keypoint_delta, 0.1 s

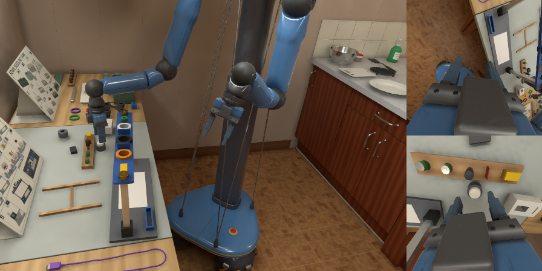R -393 743 1159, 0 100 0, -52 0 85, 60. L 84 531 871, -32 91 -26, -93 -25 29, 57. Base. Camera 813, 4 52 85, 100 -8 0

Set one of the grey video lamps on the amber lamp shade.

R499504500 L500500500
